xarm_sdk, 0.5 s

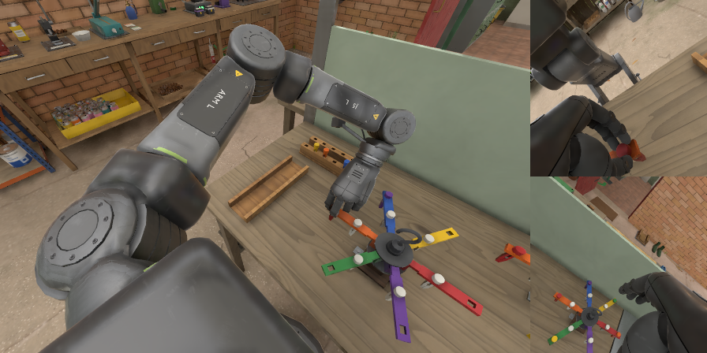R 415 -287 510, 0 0 -100, 100 0 0, 96, tips 15 -12 123, 21 106 124, 4 106 125, -13 107 122, -28 104 102. L 396 148 123, -1 0 -100, 100 7 -1, 12, tips 14 -32 125, 24 -58 125, 5 -59 126, -10 -43 56, -22 -42 51. Base. Head 45 48. Camera 59 55 588, 45 47 -75, 71 -71 -2
right.set_servo_cartesian([415.3, -286.9, 509.7, 179.9, 0.1, 89.9])
right.set_gripper_position(850)
right.move_thumb(15.0, -12.0, 123.1)
right.move_index(21.1, 105.6, 124.2)
right.move_middle(4.0, 106.3, 125.3)
right.move_ring(-12.5, 106.7, 121.6)
right.move_little(-28.1, 104.4, 102.2)
left.set_servo_cartesian([396.0, 147.7, 122.7, -179.6, -0.2, 94.0])
left.set_gripper_position(103)
left.move_thumb(14.3, -31.8, 124.7)
left.move_index(23.8, -57.6, 125.4)
left.move_middle(4.8, -59.2, 125.8)
left.move_ring(-9.9, -43.3, 56.1)
left.move_little(-21.8, -41.7, 50.5)
base.move(0.0, 0.0, 0.0)
head.move(45.0, 48.1)

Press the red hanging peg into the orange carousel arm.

right.set_servo_cartesian([415.4, -286.9, 509.6, 179.9, 0.1, 89.9])
left.set_servo_cartesian([405.4, 156.4, 148.1, -179.4, -0.4, 86.7])
left.set_gripper_position(239)
left.move_thumb(15.2, -24.7, 124.7)
left.move_index(23.9, -67.4, 125.3)
left.move_middle(5.8, -68.3, 125.8)
left.move_ring(-9.9, -43.3, 59.1)
left.move_little(-20.8, -38.7, 53.5)
base.move(0.0, -0.1, 0.0)
head.move(44.9, 48.0)
